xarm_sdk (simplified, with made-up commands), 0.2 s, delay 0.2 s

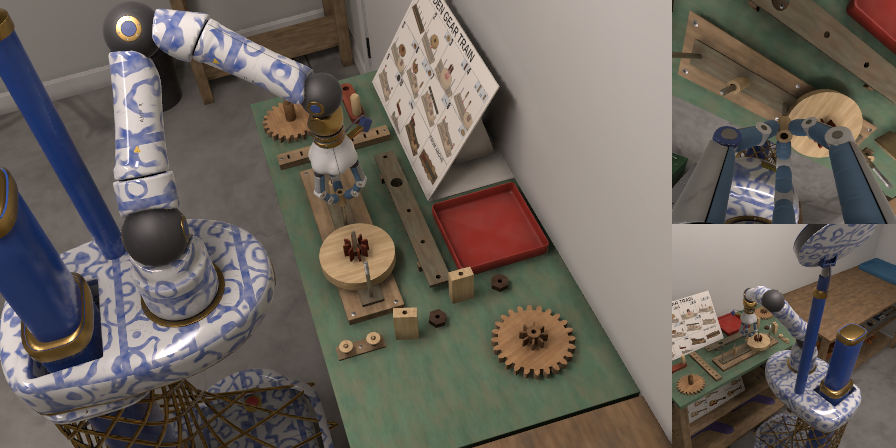R 397 98 974, 1 2 -100, 1 -100 -2, 13, tips 0 -14 146, 13 7 145, -13 7 145. Base. Camera 268 -951 2092, 7 66 -75, 96 -25 -13
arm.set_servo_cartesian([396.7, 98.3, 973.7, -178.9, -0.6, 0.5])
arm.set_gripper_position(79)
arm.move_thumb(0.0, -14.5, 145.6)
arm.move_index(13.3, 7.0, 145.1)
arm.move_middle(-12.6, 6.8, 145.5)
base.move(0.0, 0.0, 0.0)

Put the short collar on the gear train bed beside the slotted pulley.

arm.set_servo_cartesian([396.7, 98.7, 922.9, -178.8, -0.7, 0.5])
arm.set_gripper_position(2)
arm.move_thumb(0.0, -3.6, 140.3)
arm.move_index(-0.6, 0.0, 137.4)
arm.move_middle(0.4, -2.2, 138.5)
